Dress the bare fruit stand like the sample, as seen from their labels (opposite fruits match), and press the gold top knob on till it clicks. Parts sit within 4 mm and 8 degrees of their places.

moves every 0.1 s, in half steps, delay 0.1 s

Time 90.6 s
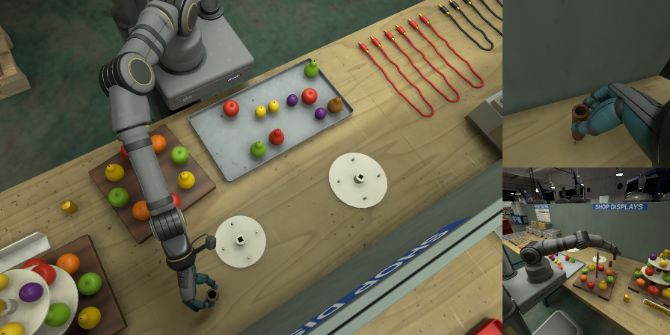C567 R486708253559579482472500404023t512520606i518555606m503555606e441641355

R500468500t501512497
R495436505t501512497i500490497m500494498e482466514
R474410528500498500500e456436531
R448402552500494500500
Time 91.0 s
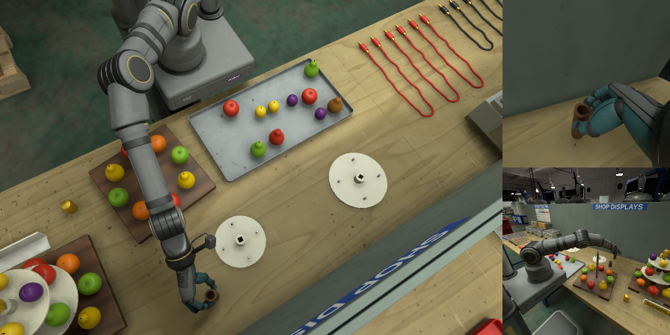C567 R486704253559579483472500404022t513522604i518556605m504557605e440638356

R425404577500490500500i499491498m501496499
R413412590502488501500
R407418597502486501500
R406422598502486501500
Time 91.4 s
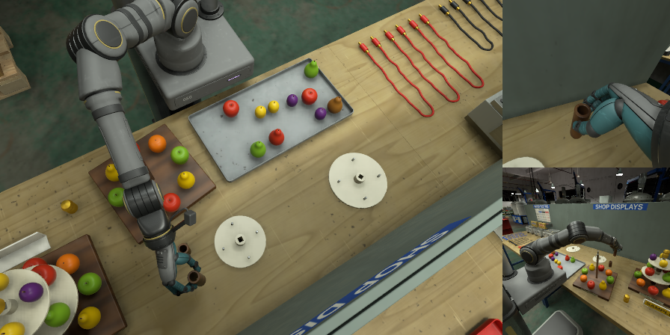C567 R475688264560579484475500403022t513522604i518556605m504556605e427625366

R406422598500486500500
R406422598500486500500e408498614
R406422598501486498500
R404420598501486498500
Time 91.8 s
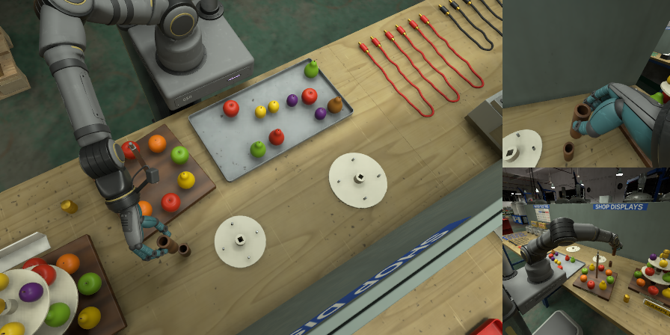C567 R459676280560579489482500402022t513522604i518556605m504556605e411620384

R408418599501486498500
R413418603502486501500
R426416608502486501500e466516609
R439416614502486499500e476514608
